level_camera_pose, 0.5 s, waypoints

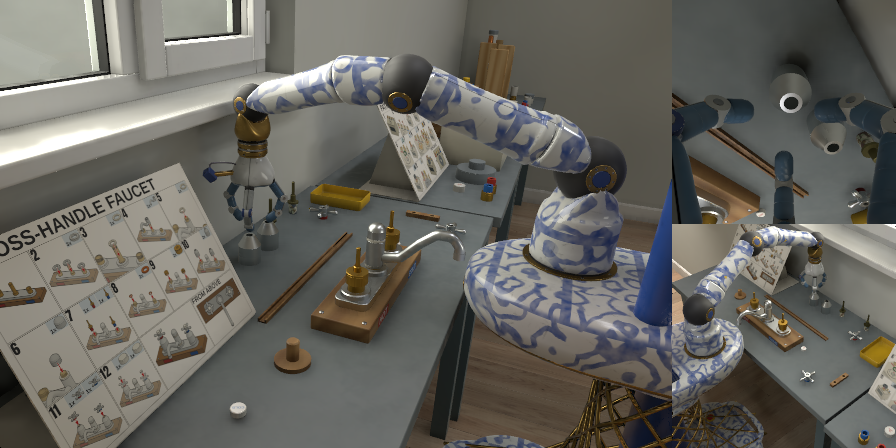R -153 463 1104, 0 100 1, 4 -1 100, 56, tips 0 -36 137, 31 18 137, -31 18 137. Base. Camera 556, 2 38 92, 100 -5 0
R462616526500600501504499600056t500500500i500500500m500500500 B500500500

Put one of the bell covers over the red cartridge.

R460618527496600502504499600055i501499500m499501500
